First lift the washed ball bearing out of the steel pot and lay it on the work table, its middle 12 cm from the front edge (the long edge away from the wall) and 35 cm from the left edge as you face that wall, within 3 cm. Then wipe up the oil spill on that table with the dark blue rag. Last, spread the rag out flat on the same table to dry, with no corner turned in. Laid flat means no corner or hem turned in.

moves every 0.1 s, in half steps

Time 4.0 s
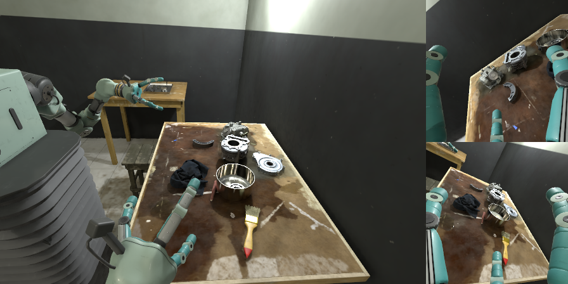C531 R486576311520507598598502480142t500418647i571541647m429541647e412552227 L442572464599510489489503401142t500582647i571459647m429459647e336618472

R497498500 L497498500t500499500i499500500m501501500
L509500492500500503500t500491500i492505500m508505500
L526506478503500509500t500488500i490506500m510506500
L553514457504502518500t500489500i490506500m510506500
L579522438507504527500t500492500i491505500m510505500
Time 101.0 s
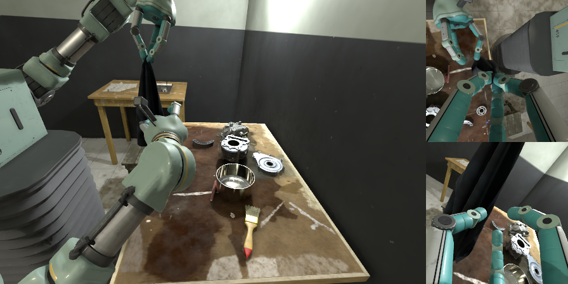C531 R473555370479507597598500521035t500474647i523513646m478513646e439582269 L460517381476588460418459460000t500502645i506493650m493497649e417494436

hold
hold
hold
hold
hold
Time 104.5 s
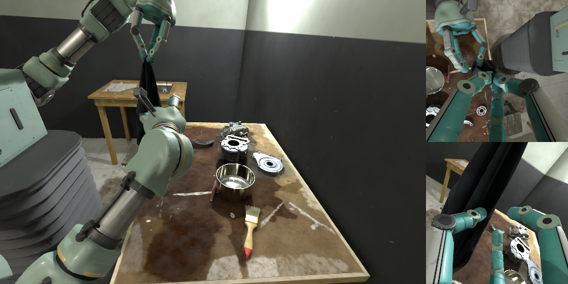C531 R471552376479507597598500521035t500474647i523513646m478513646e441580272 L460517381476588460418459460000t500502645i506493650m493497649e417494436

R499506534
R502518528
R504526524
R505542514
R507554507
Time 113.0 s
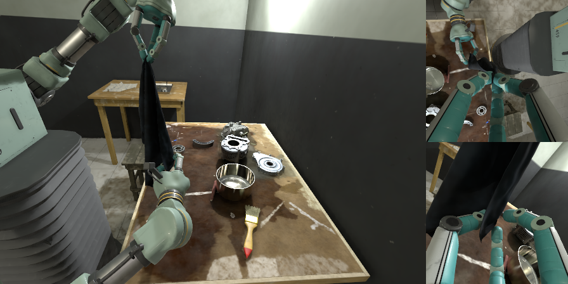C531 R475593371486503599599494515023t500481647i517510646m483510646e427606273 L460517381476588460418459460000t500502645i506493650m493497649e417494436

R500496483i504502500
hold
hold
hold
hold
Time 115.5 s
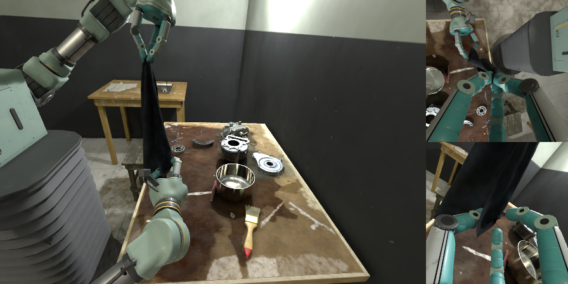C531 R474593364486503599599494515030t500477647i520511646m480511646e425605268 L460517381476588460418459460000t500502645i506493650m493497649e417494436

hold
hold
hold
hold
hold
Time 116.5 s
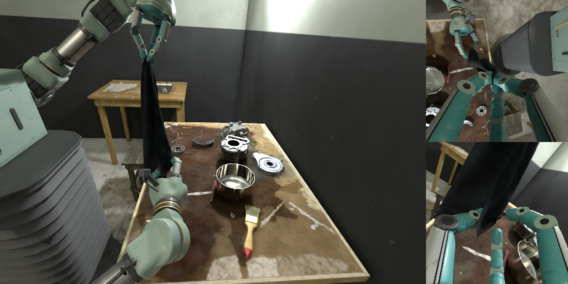C531 R474593364485503599599494515030t500477647i520511646m480511646e425605268 L460517381476588460418459460000t500502645i506493650m493497649e417494436

hold
hold
hold
hold
hold
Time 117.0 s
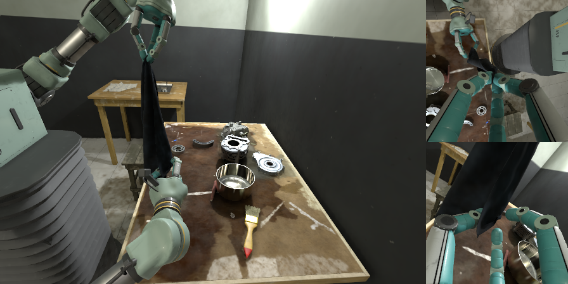C531 R474593364485503599599494515030t500477647i520511646m480511646e425605268 L460517381476588460418459460000t500502645i506493650m493497649e417494436

hold
hold
hold
hold
hold
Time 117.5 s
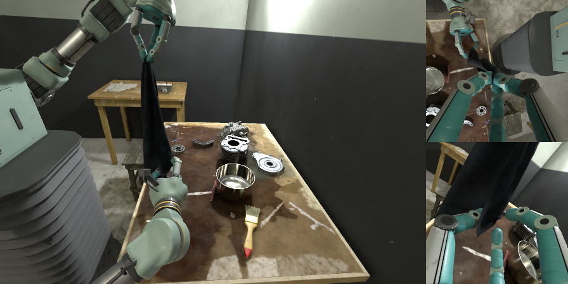C531 R474593364485503599599494515030t500477647i520511646m480511646e425605268 L460517381476588460418459460000t500502645i506493650m493497649e417494436

hold
hold
hold
R499498501500500497500
R497496500500500492500
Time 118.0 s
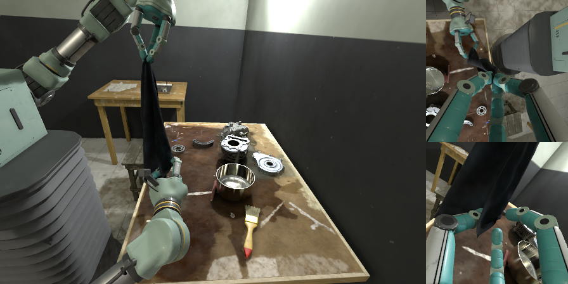C531 R475593364485504599599493515030t500477647i520511646m480511646e425605268 L460517381476588460418459460000t500502645i506493650m493497649e417494436

R497494500500500483500
R494490500501500469500
R493488498501498460500t500505500i497498500m503498500
R492490500501498463500i496498500m504498500
R490492498500498472500t500505500i496498500
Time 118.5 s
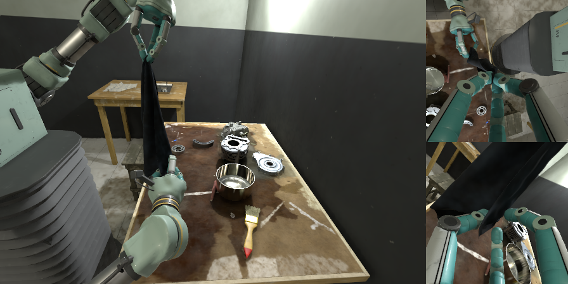C531 R474591364486506599594471515023t500481647i518510647m483510646e425606268 L460517381476588460418459460000t500502645i506493650m493497649e417494436

R489496500500500483500t500505500i496498500m504498500
R487498498t500505500i496498500m504498500
R490500498500500497500t500505500i496498500m504498500
R492500500t500505500i496498500m504498500
Rt500505500i496497500m504497500
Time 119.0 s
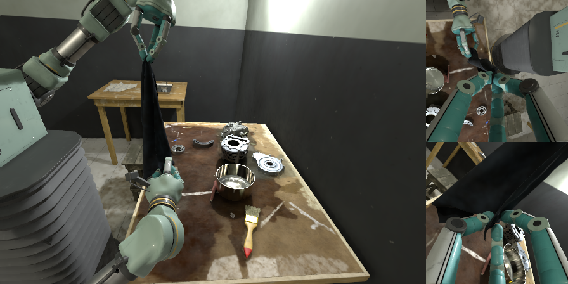C531 R472592364486507599593466516011t500488647i512507647m488507647e424607268 L460517381476588460418459460000t500502645i506493650m493497649e417494436

Rt500505500i496497500m504497500
Rt500505500i496497500m504497500
Rt500505500i495498500m505497500
Rt500506500i495498500m505497500
Rt500507499i495497499m505497499
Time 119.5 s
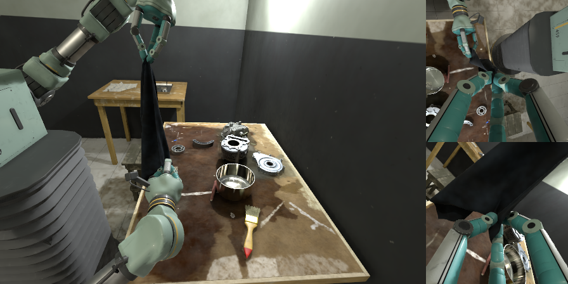C531 R472592364486507599593466516002t500493649i508506648m492506648e424607268 L460517381476588460418459460000t500502645i506493650m493497649e417494435

Rt500504499i494496499m507496499
Rt500503498i493495498m503497498
Rt500506497i496496497m505496497
Rt500518491i483489488m517489488
Rt500528483i472483476m529482476
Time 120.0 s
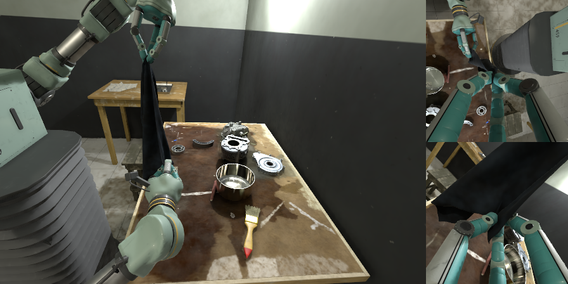C531 R472592364486507599593466516000t500493649i506506648m494506648e424607268 L460517381476588460418459460000t500502645i506493650m493497649e417494435

Rt500534476i465478465m536477465
hold
Ri466478466m534477466
R497498500
hold
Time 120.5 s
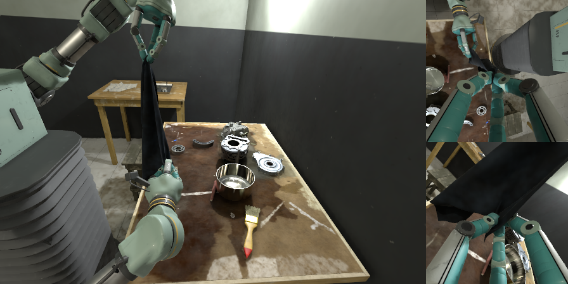C531 R472592364486507599593466516000t500495648i506506647m495507648e424607268 L460517381476588460418459460000t500502645i506493650m493497649e417494435

hold
hold
hold
hold
hold
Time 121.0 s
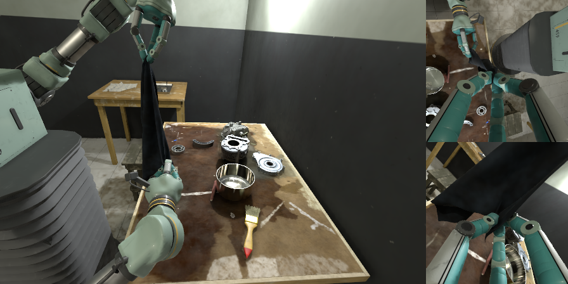C531 R472592364486507599593466516000t500495648i506506647m495507648e424607268 L460517381476588460418459460000t500502645i506493650m493497649e417494436

Ri466478467
hold
hold
hold
hold
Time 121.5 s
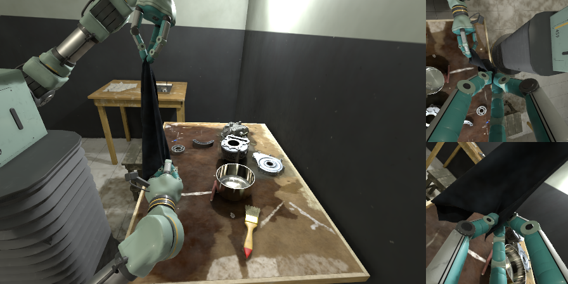C531 R472592364486507599593466516000t500495648i506506647m495507648e424607268 L460517381476588460418459460000t500502645i506493650m493497649e417494436

hold
hold
hold
R493488493493502501500 L493502507501496499500
R486478483484504501500 L490504513501492499500
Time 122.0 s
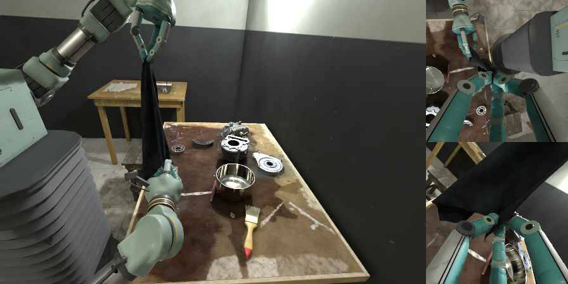C531 R472591363486508599593467516000t500495648i506506647m495507648e424606267 L460518382476588460418460459000t500502645i506493650m493497649e417494436

R478464469473506501500 L483506522501486499500
R471456458463508502500 L477508531503482500500
R470446451459510504500 L474510536504478499500
R468444450456510504500 L474512536504476499500
R468444450456510504500 L475512538504476499500
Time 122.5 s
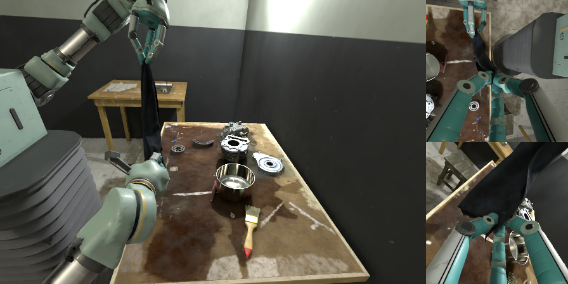C531 R466582354492535593595473518000t500494648i506506647m495507648e426591253 L456520388483590459425461446000t500502645i506493650m493497649e413495447

R468444453456510504500 L475514538504476499500
R465444456456510504500 L472518538506476500500
R464444460457510505500 L470524538506476500500
R460444464456508504500 L465534542506474500500
R457442470456508504500 L461542543504474499500e462522564
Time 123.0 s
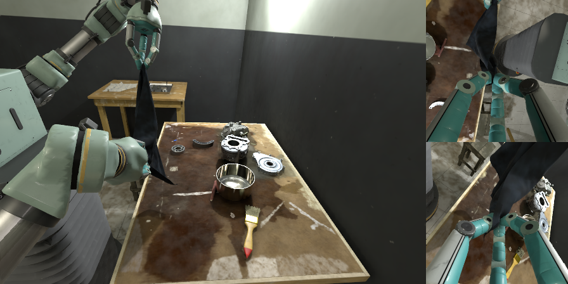C531 R459572344497562578597482518000t500494648i506505647m495507648e428567244 L451526396491591460436464432000t500502645i506494650m493497649e406498460

R452440477456510504500 L458552546504474499500
R448440481456510504500 L454558547504472499500
R445440486456510504500 L450566549507472499500
R442440489455510505500 L447572549507472499500
R441440493456510506500 L447578549507472499500
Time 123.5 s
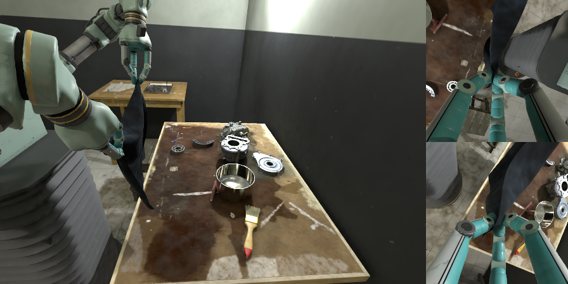C531 R448560340500584554598490515000t500494648i506505647m495507648e430542246 L441540407500593463451468419000t500501645i506494650m493498649e396505475

R442440495457510505500 L448578547506472500500t500475482
R451450495465508504500 L455566540504476499500
R463460497472506502500 L464548529503482500500
R479478495 L477526517
R490488496
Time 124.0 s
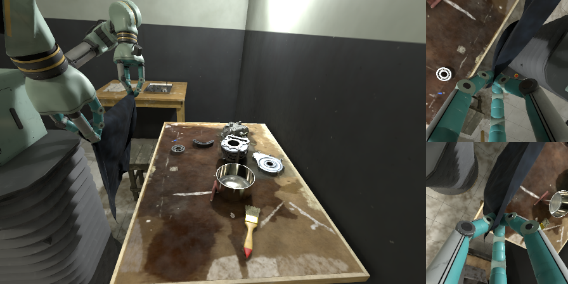C531 R440552339501594534599495511000t500494648i506504647m496507647e430521253 L434552414505594466463470412000t500501645i506494650m493497650e387514486

hold
R497498497500500500500
hold
hold
hold
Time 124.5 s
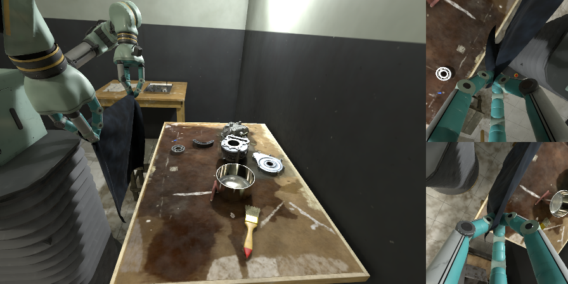C531 R440552339501594534599495511000t500494649i506504647m496506647e429520253 L434552414505594466463470412000t500501645i506494650m493497650e387514486

hold
L500498497
hold
R499498499 L500498497
hold
